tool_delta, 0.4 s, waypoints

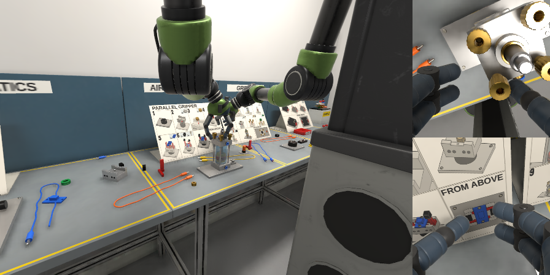R 96 216 1013, -26 75 61, 92 0 40, 23, tips 0 -20 146, 12 19 147, -12 20 147. L 53 214 749, 0 100 0, 100 0 10, 45, tips 0 34 146, 12 -28 147, -12 -28 147. Base. Camera 388, 1 29 96, 100 -3 0

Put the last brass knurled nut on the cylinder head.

R500500498500500500501t500500500i500500500m500500500 L481482500500500500491t500491498i500500500m500500500 B500500500
